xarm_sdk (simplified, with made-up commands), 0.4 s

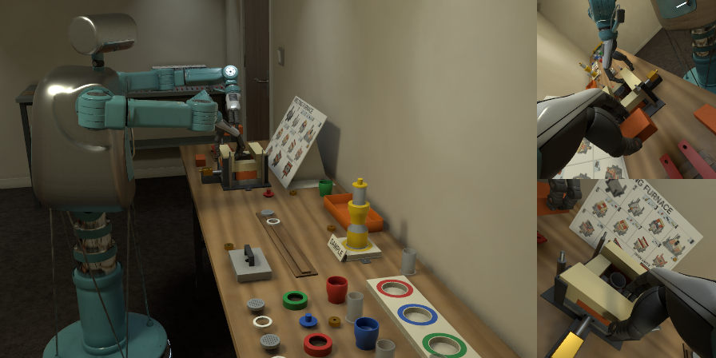R 496 102 117, -8 7 -99, 100 -3 -8, 51, tips 15 13 124, 22 79 126, 4 79 126. L 556 336 159, 0 0 -100, 0 100 0, 35, tips 15 -21 124, 21 -71 125, 4 -71 125. Base. Camera 182 -1869 699, 22 92 -32, 97 -23 -1
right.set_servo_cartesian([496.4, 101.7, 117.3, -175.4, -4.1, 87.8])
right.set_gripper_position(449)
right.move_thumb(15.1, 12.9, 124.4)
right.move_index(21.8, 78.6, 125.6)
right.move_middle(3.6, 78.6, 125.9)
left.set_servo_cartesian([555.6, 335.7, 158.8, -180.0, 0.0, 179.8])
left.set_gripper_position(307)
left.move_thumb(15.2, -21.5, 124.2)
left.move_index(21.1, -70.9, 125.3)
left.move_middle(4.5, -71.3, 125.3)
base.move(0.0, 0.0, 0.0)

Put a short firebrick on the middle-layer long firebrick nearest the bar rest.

right.set_servo_cartesian([496.6, 89.4, 154.2, -175.4, -4.1, 87.8])
right.set_gripper_position(436)
right.move_thumb(15.5, 14.3, 124.4)
right.move_index(20.8, 78.5, 125.7)
right.move_middle(3.6, 78.9, 125.8)
left.set_servo_cartesian([554.8, 300.5, 168.2, -180.0, 0.0, 179.8])
left.set_gripper_position(172)
left.move_thumb(16.2, -40.4, 120.3)
left.move_index(20.9, -58.0, 122.1)
left.move_middle(4.7, -63.8, 123.2)
base.move(0.0, 0.2, 0.0)
